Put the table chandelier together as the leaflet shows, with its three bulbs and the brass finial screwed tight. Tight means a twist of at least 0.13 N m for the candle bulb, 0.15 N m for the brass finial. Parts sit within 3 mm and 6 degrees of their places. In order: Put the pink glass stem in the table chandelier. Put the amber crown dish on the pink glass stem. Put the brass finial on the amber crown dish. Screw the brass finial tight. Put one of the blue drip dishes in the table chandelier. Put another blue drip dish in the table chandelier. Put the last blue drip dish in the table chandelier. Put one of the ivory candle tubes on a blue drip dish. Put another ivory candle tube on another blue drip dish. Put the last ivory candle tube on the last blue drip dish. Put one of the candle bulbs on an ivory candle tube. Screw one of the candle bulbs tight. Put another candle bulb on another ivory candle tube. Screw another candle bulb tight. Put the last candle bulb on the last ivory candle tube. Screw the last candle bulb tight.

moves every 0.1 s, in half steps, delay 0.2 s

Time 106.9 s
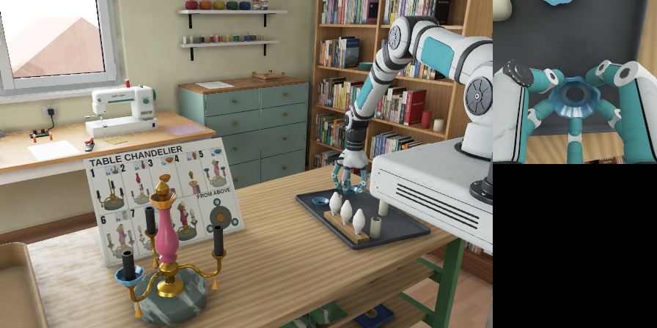C519 R590644587499600500561500579050t500467646i532489646m519527646r480527646l468489646e601511513

R427442443499494498500
R421454440497494499500
R418464437498494501500
R417468435
R416472434498496501500
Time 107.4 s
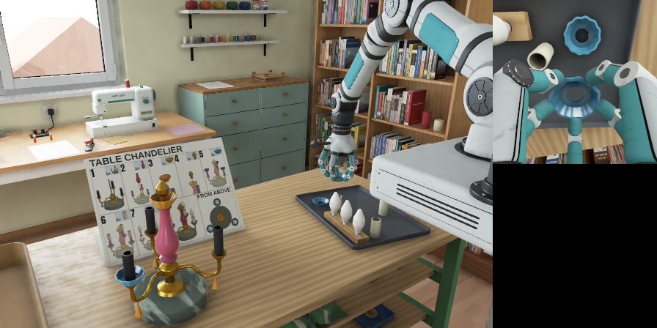C519 R574628575500600500557500582050t500467646i532489646m519527646r480527646l468489646e593493504

R416474436498494501500
R416476436500494500500
R417476435500494500500
R417476435498494501500
R417474435498494501500
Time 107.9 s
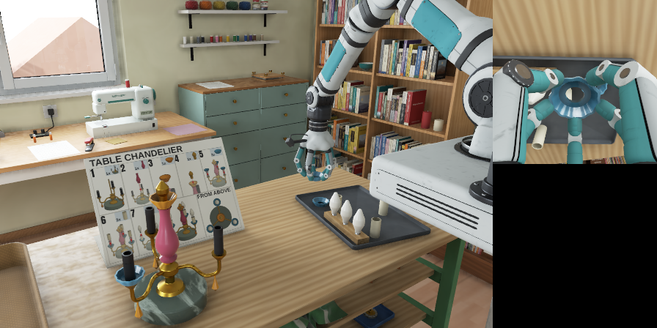C519 R551621558500600500554500584050t500467646i532489646m519527646r480527646l468489646e582484494

R417476435498494501500
R417474435500494500500i480508491r512481490l520509490
R417476435500494500500
R417476435498494501500
R418474437498494501500
